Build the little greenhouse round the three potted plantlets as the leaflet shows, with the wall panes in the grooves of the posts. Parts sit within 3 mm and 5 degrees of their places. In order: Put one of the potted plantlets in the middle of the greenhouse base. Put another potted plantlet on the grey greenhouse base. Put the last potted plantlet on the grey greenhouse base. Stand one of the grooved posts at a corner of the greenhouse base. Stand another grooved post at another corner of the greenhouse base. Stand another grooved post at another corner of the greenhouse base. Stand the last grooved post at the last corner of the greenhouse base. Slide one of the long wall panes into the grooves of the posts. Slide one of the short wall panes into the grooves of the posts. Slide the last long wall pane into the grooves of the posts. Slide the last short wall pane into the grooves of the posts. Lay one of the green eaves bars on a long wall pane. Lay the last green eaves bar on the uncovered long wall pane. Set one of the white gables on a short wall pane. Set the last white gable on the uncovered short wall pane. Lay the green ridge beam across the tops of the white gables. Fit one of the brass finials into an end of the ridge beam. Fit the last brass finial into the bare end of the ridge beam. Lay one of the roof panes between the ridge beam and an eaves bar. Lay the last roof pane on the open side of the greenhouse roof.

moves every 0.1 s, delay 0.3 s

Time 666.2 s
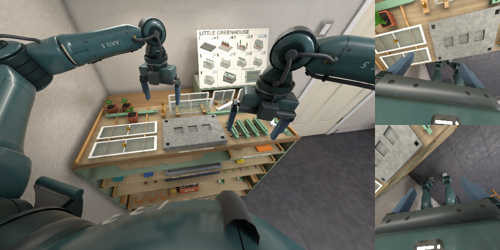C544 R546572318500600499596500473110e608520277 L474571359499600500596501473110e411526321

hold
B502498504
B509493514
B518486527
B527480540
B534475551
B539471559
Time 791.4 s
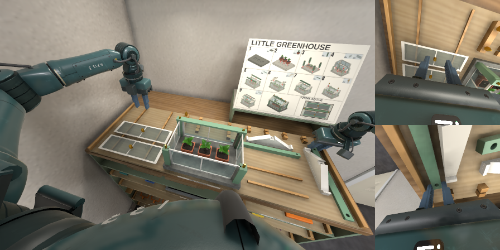C544 R638620338507597524403500526021e627540256 L447589373499600500596501473038e400537315

R487450495500506500500
R474453490500512500500
R462463485499519500500
R454471482499523501500
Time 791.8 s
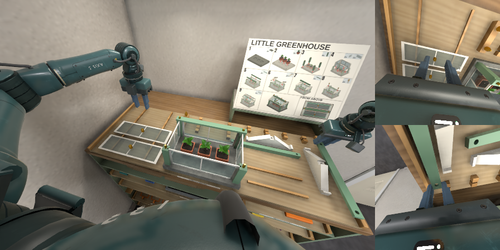C544 R636607338508597524404500529021e628535253 L447589373499600500596501473038e400537315

R451474480500524501500
R450476479500524500500
R449478479499525500500
R447482480499526501500e490482515
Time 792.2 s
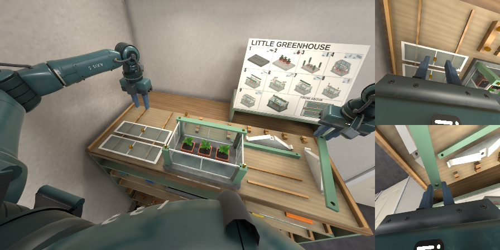C544 R620591331514597521416500555021e629526248 L447589373499600500596501473038e400537315

R446485479499526501500e487480519
R445489478499526501500e484482523
R444492478499526501500e481484527
R444497477499526500500e477485530
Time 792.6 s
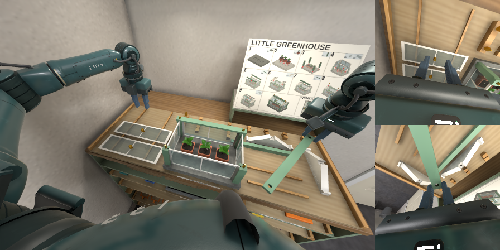C544 R598582322521597515442500582021e626520250 L447589373499600500596501473038e400537315

R444500477499527500500e473486532
R443503478500527501500e470488533
R445504479500526501500
R457504483499520501500
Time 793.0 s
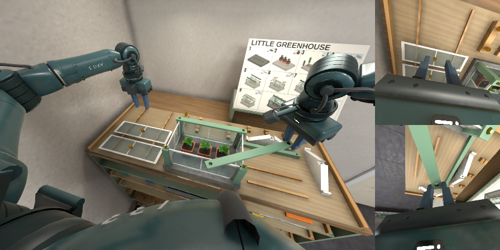C544 R574579312526596505478501597021e618512261 L447589373499600500596501473038e400537315

R470503488499514501500
R477503491500511502500
R477503491500509501500e470468503
R480506492499508501500e457448496
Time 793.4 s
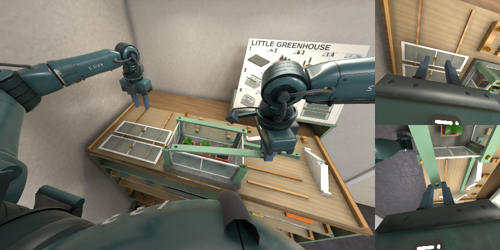C544 R554580304526596496511501599021e605508274 L447589373499600500596501473038e400537315

R485508495500507500500e456454493
R492507497500505500500e472475496
R498503499e489491498
Re499498499
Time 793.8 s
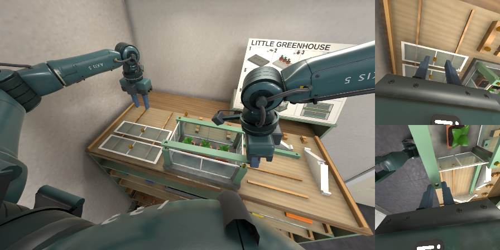C544 R545582301525597493525501597021e593496276 L447589373499600500596501473038e400537315

R500500500
hold
R500502500501500500500e497497499
R500504500502500500500e491492498
R499505500e489492498
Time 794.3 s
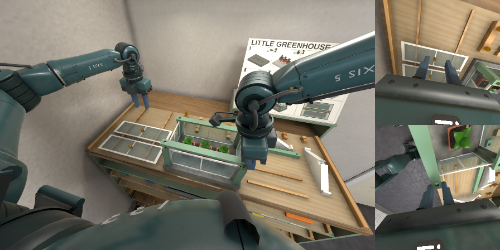C544 R544584300525597492527501596021e585489275 L447589373499600500596501473038e400537315

R499505500
R500506500
R501507500e494499502
R500507500e492497501
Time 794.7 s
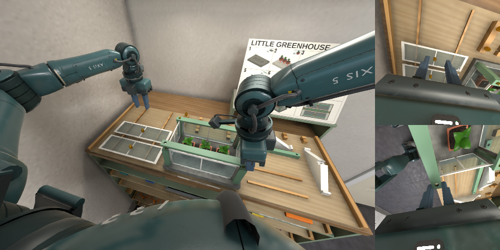C544 R543585300525597494528499596021e582487274 L447589373499600500596501473038e400537315

R500506500
R500505500
R500504500
hold
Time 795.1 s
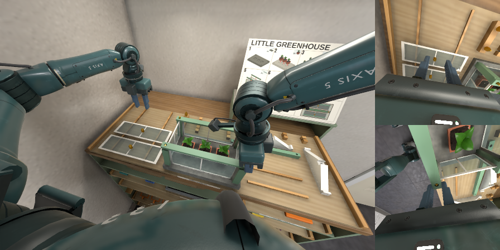C544 R543588300525597494527499596021e580487275 L447589373499600500596501473038e400537315

hold
R500501500501500500517
hold
hold
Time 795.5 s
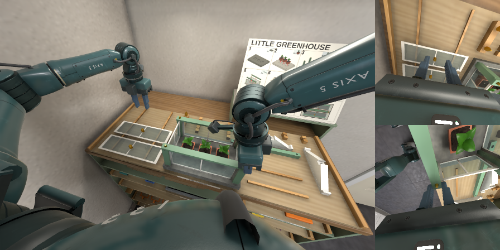C544 R544589300525597494527499596021e579487276 L447589373499600500596501473038e400537315

hold
hold
hold
hold
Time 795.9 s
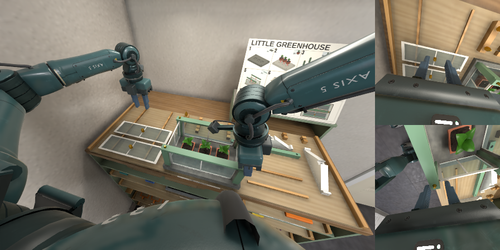C544 R543589300525597494527499596038e579487276 L447589373499600500596501473038e400537315

R500490500
R502481501500498500500
R511485503500493501500
R523495505500487502500
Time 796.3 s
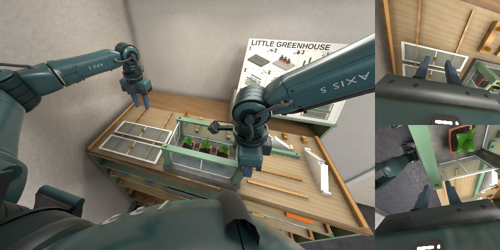C544 R543590300525597494527499596038e579487276 L447589373499600500596501473038e400537315

R537504507500480503500
R546510509500474504500e550518481
R550513510499471505500e563534477
R551513510499470505500e567547471
